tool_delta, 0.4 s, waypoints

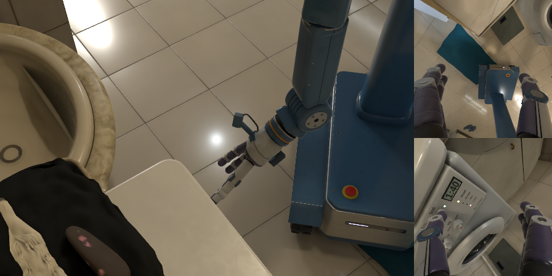R 22 978 606, -68 68 -26, 17 50 85, 126, tips 0 -75 145, 12 74 147, -12 74 147. L 672 848 493, 0 100 0, -98 0 18, 126, tips 0 75 145, 12 -74 147, -12 -74 147. Camera 1736, -1 81 59, 100 1 0

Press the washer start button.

R491519476500500500500t500500500i500500500m500500500 L500500500500500500500
